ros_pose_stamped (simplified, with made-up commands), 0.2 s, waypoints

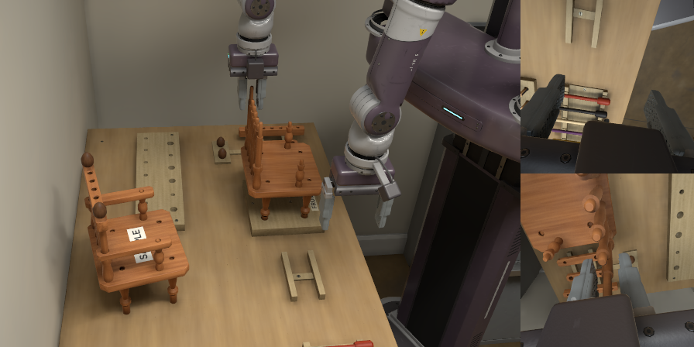R 350 -279 242, -1 0 -100, 91 -41 -1, 26. L 361 83 204, 0 0 -100, -91 42 -1, 90. Base. Camera 970 667 925, -45 -65 -61, -84 53 6
right_pose: {position: {x: 0.3501, y: -0.2790, z: 0.2416}, orientation: {x: -0.840, y: -0.543, z: 0.002, w: 0.003}}
right_gripper: {position: 0.0264}
left_pose: {position: {x: 0.3614, y: 0.0830, z: 0.2038}, orientation: {x: -0.539, y: 0.842, z: -0.003, w: 0.001}}
left_gripper: {position: 0.0900}
base: {forward: 0.0000, left: 0.0000, turn_left: 0.000}

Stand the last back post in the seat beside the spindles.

right_pose: {position: {x: 0.3502, y: -0.2792, z: 0.2427}, orientation: {x: -0.840, y: -0.543, z: 0.002, w: 0.003}}
left_pose: {position: {x: 0.3615, y: 0.0829, z: 0.2038}, orientation: {x: -0.539, y: 0.842, z: -0.003, w: 0.001}}
base: {forward: 0.0000, left: 0.0000, turn_left: 0.001}
